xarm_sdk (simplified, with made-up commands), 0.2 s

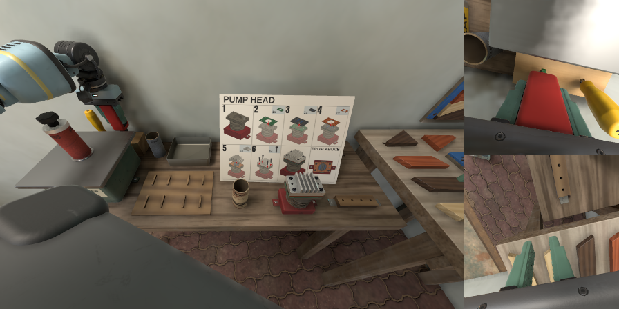R 566 -347 1007, 0 1 -100, 92 39 1, 22. L 482 625 940, 0 0 -100, -40 91 0, 42. Base. Head 24 47. Camera 191 32 1297, 62 28 -73, 41 -91 0
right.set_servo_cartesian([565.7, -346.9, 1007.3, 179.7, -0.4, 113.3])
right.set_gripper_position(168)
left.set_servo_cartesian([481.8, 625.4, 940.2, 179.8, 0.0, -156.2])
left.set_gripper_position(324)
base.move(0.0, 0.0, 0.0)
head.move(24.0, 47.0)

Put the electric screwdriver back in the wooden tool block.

right.set_servo_cartesian([566.2, -346.8, 1007.3, 179.7, -0.4, 113.2])
left.set_servo_cartesian([482.7, 625.9, 938.1, 179.9, 0.4, -156.3])
left.set_gripper_position(247)
